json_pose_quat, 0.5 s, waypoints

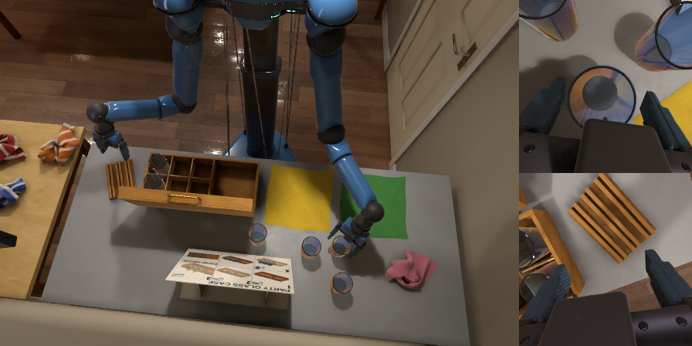R 326 -547 1001, 23 -5 -97, -23 -97 -1, 93. L 583 387 904, 37 -29 -88, -62 -78 0, 94. Base. Camera 880 97 2255, -39 -4 -92, -10 99 0
{"right": {"position": [0.326, -0.547, 1.001], "rotation": [0.010, 0.986, -0.114, 0.119], "gripper": 0.093}, "left": {"position": [0.583, 0.387, 0.904], "rotation": [0.078, 0.916, -0.321, 0.228], "gripper": 0.094}, "base": [0.000, 0.000, 0.000]}

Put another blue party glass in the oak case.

{"right": {"position": [0.325, -0.550, 1.001], "rotation": [0.014, 0.985, -0.118, 0.122]}, "left": {"position": [0.584, 0.386, 0.902], "gripper": 0.087}}
